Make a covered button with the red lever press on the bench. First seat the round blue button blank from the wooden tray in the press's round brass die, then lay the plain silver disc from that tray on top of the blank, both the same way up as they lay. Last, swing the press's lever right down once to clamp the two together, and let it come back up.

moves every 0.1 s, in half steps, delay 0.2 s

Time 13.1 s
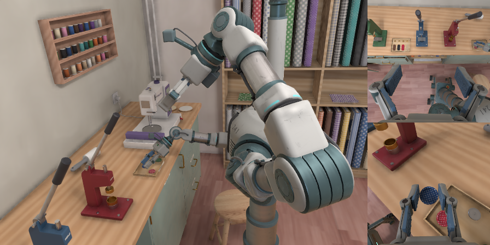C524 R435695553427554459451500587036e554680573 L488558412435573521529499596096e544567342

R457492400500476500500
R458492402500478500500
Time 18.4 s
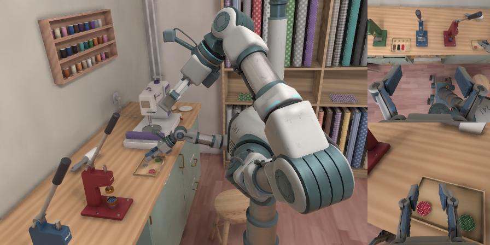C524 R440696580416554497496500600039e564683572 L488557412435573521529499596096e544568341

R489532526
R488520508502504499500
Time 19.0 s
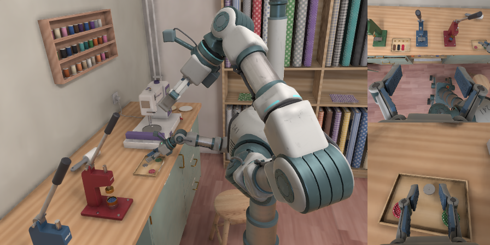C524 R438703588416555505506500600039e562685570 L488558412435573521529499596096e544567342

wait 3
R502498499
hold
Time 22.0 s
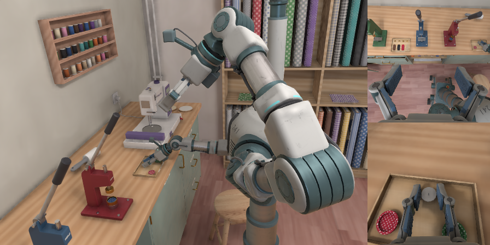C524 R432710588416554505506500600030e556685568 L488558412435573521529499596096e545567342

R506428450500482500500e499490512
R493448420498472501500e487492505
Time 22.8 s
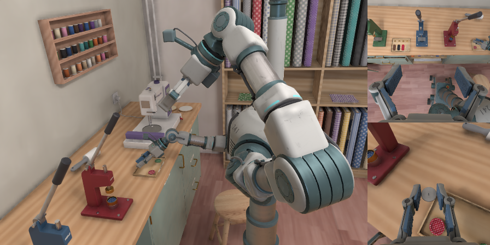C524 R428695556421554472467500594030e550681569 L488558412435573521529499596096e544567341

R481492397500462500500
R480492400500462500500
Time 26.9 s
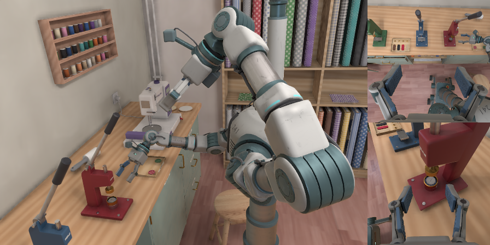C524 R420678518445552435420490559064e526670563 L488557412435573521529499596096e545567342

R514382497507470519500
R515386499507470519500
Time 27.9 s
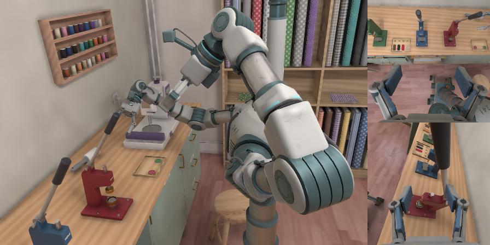C524 R426617516471550419411455504064e506634565 L488558412435573521529499596096e545568341

R504440460505480513500
R494488436504488507500
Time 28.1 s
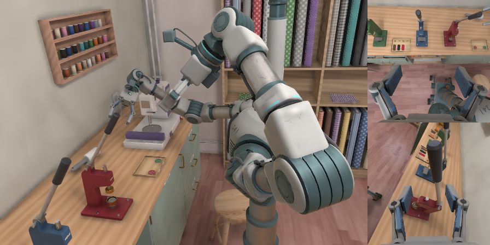C524 R428606515477552418414450493064e503625563 L488558412435573521529499596096e545568342

R487520432502494504500
R490528442e488522468
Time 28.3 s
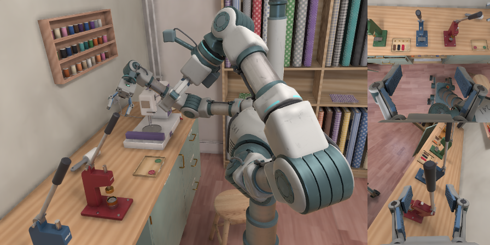C524 R428602510480552417417447486064e501622559 L488558412435573521529499596096e545568342

R494522463e494524476
R499512480
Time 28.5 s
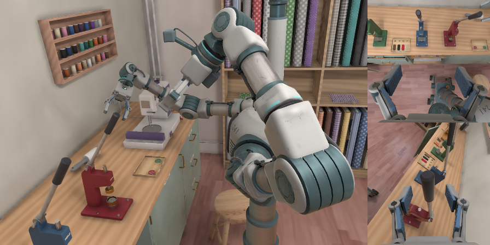C524 R426604502482553417417446484064e499624556 L488558411435573521529499596096e545567342

R503504492
hold
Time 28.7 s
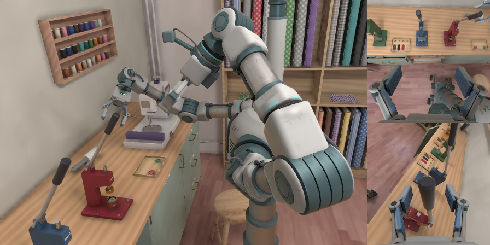C524 R425606499481553417417446484064e499626555 L488558411435573521529498596096e545567341

hold
hold
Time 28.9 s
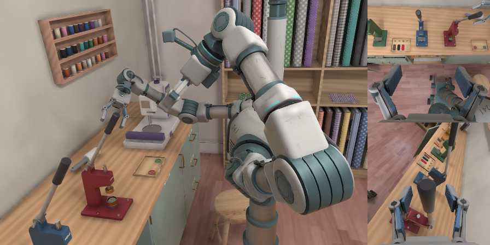C524 R425607498481552417417446484064e499626554 L488558412435573521529499596096e545567342

R505500502500500500481
R505500502500500500460
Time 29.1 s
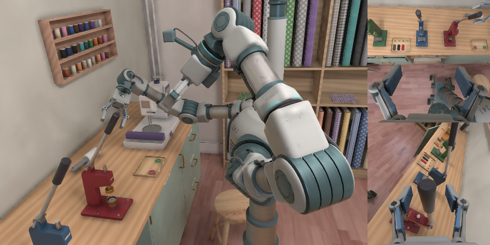C524 R425607498481552417417446485064e499626554 L488558412435573521529499596096e545567342

R505500502500500500460
R504498503500500500470
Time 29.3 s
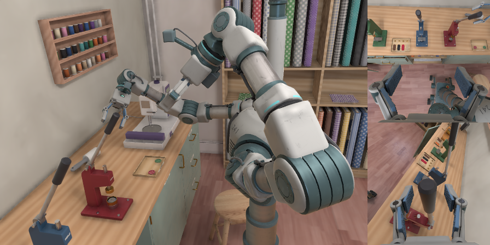C524 R425608498481552417417446484045e499627554 L488558412435573521529499596096e545567342

hold
R505498502
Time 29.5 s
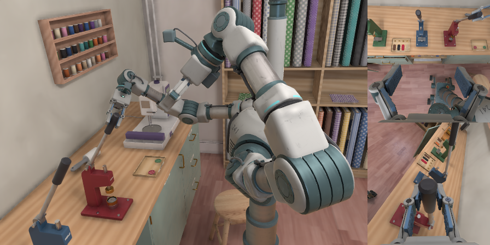C524 R425608498481552417417446485026e499627554 L488558412435573521529499596096e545567342

R513504500501500506500
R523514497502502512500
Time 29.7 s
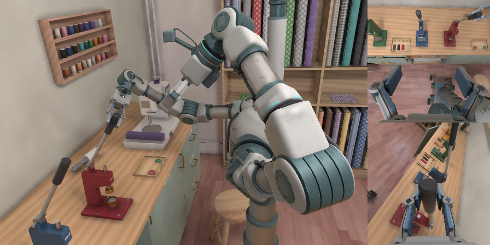C524 R425608498481552417417446485026e499627554 L488558411435573521529499596096e545567342

R539528493505502522500
R552544491507500530500
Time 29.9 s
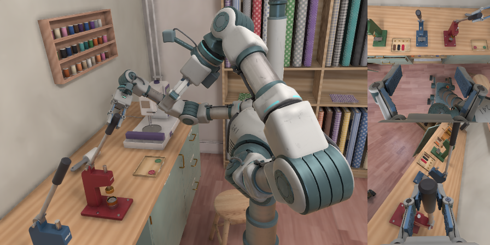C524 R427609497480553417419444484026e500628555 L488558411435573521529498596096e545567342

R558556490507500535500
R558564490508500537500
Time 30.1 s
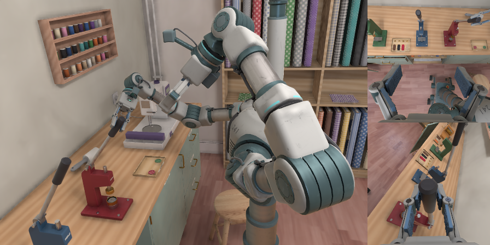C524 R432614496472552419426435483027e504639560 L488558411435573521529498596096e545567342

R554570492508498537500
R548572493509498536500e559584514
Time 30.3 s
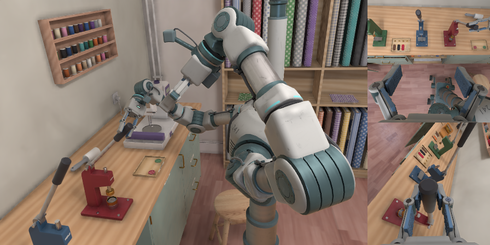C524 R437619495466551421434427482027e507643562 L488558411435573521529498596096e545567342

R542578494509498536500
R537580497509498536500
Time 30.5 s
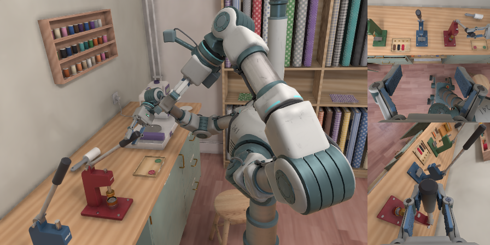C524 R443627493459548422445419479027e514653565 L488558411435573521529498596096e545567342

R530584498509498536500
R524584499511498535500
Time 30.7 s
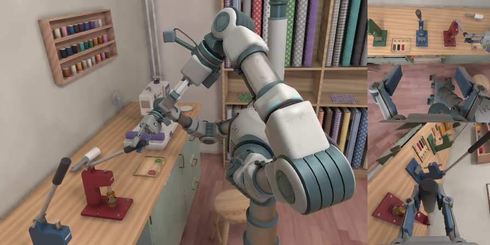C524 R448637492451543424460412475027e525666567 L488558411435573521529498596096e545567342

R517580502509500531500
R511574503508500529500
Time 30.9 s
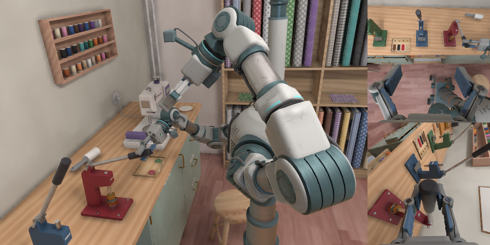C524 R451646491446539425473408472027e533673567 L488557411435573521529498596096e545567342

R505564504507500523500
R503552505507500519500
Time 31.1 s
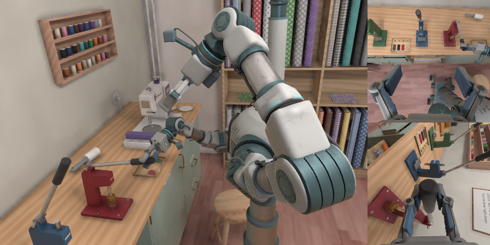C524 R452654491442534426484406470027e541678567 L488558411435573521529498596096e545567342

R499546507507502517500e534522491
R497544508506502515500e531520491
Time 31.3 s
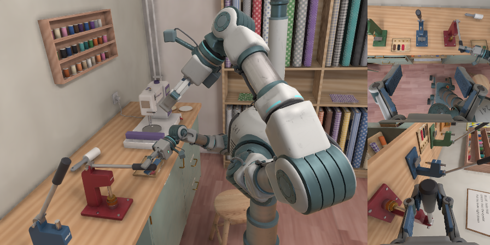C524 R452660491439531427491406468027e546681567 L488557411435573521529498596096e545567342

R497544508507500514500
R497540508506500512500
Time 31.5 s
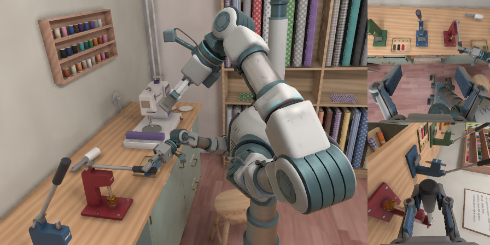C524 R452662491438529427494406468027e547682566 L488557411435573521529498596096e545567342

R497532508
hold
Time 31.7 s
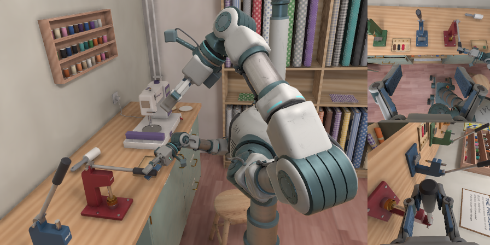C524 R452665491437526427500406467027e550684566 L488558411435573521529498596096e544567342

hold
R497522508505500502500
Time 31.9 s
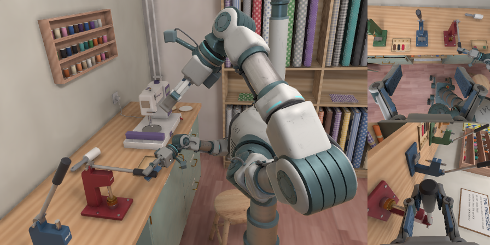C524 R452665491436525427500406467027e551684565 L488558411435573521529498596096e545567342

R497524508506500503500
R497526506
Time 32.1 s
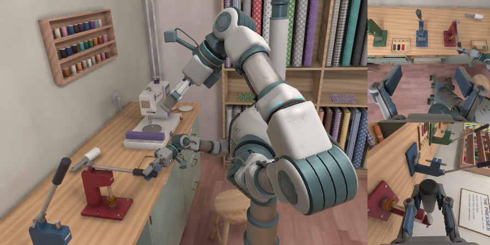C524 R452665491436525427500406467027e551684566 L489558411435573521529498596096e545567342

R497500504500500500500
hold
hold
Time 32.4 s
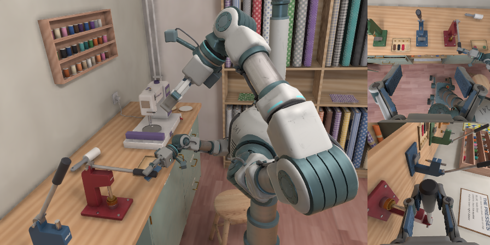C524 R452665491436526427500406467027e550684565 L489558411435573521529498596096e545567342

hold
hold
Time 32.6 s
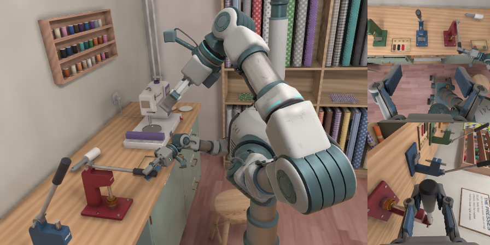C524 R452664491436526427499406467027e550684565 L488558412435573521529499596096e545567342

R498498505501498497500
R497486506500498491500
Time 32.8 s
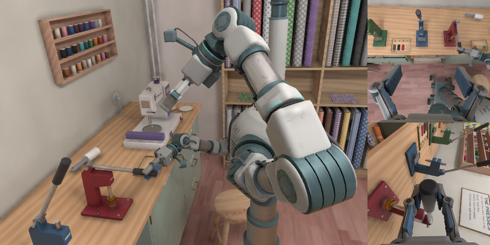C524 R452664491436526427499405467027e550684565 L488557411435573521529499596096e545567342

R495464507499498480500
R493442508496498471500
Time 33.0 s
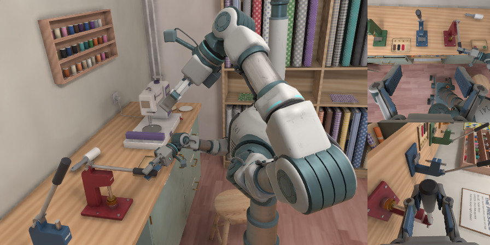C524 R452663491438528427496406468027e549683566 L488558411435573521529498596096e545567342

R488424511493498465500
R481416512492498463500
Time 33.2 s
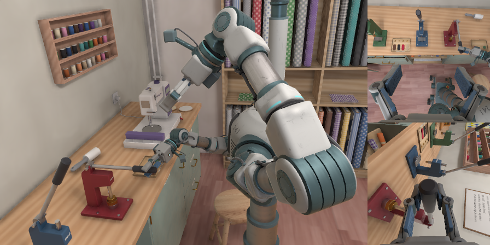C524 R452657491441533426486406469027e543680567 L488557411435573521529498596096e545567342

R475412513492500463500
R469416514492500463500
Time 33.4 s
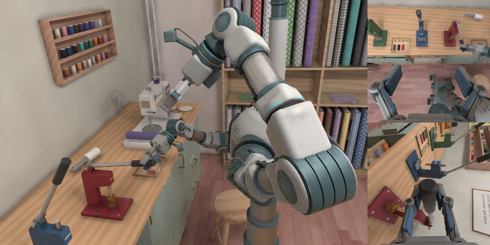C524 R451648491447539425473408472027e534673568 L488557411435573521529498596096e545567342

R463418515492500463500e423430486
R458420515491500464500e427428481
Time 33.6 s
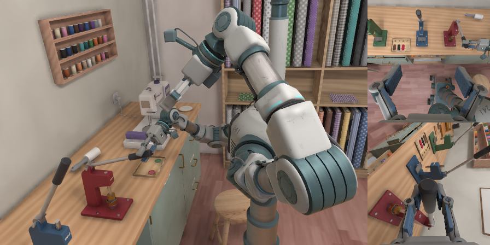C524 R448639492453544423460412474027e525666568 L488557411435573521529499596096e545567342

R453426518491502466500e434424480
R448430518491502466500e439422478
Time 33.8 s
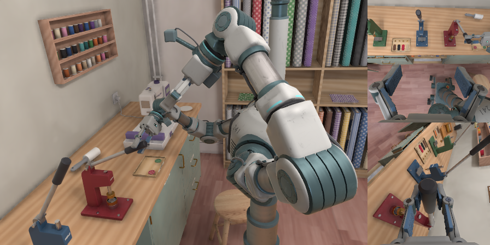C524 R446632493459547422450417476027e521662567 L488557411435573521529499596096e545567342

R444432518493502465500e442418471
R442440519492502468500
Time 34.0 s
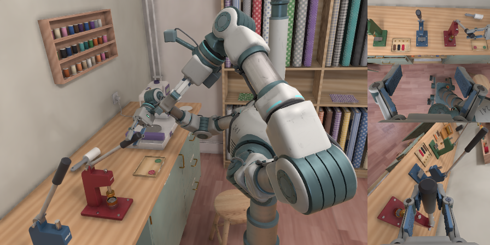C524 R441624494465550420439423479027e514653565 L488557411435573521529499596096e545567342

R447452516494502471500
R455464514495502478500
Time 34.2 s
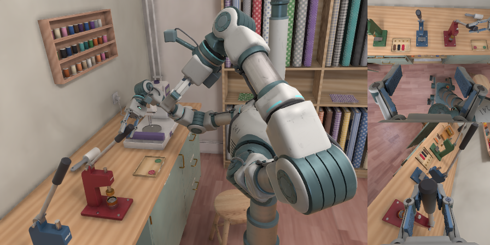C524 R434615495474552418427434481027e505640560 L488558411435573521529499596096e545567342

R467478510497502486500
R480488508498504492500
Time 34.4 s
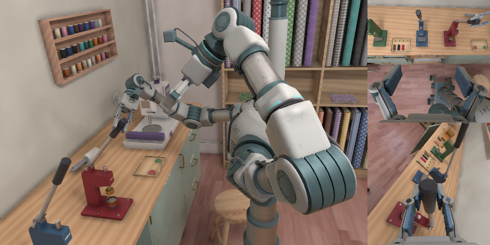C524 R429611497479552417421441483026e501632557 L488558411435573521529499596096e545567342

R489496506
hold
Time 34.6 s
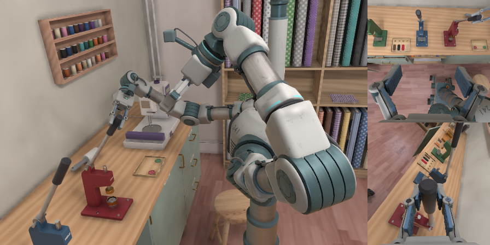C524 R427609497481552417419444483026e500629556 L488558411435573521529499596096e545567342

R497502504501502502500
hold
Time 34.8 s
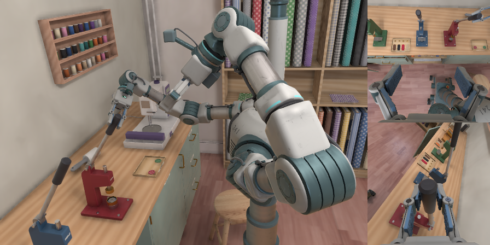C524 R427608497481552417419444483026e500628555 L488558411435573521529499596096e545567342

hold
R499502503501502502533
hold
R499502503
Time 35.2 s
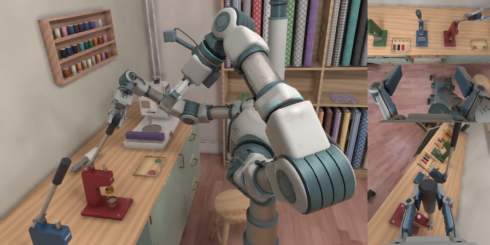C524 R427608497481552417419444483026e500628555 L488557411435573521529499596096e545567342

hold
hold
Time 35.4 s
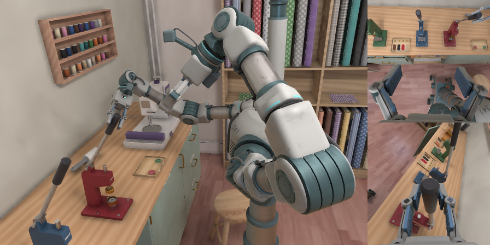C524 R426609498481552417419444484048e500629555 L488558412435573521529499596096e545567342

hold
R505496502500500500520
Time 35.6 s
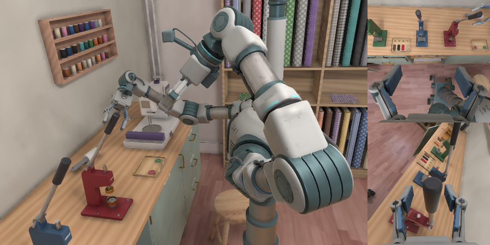C524 R426609498480552417419444484060e500629556 L488558412435573521529499596096e545567342

R505492509
R507484521
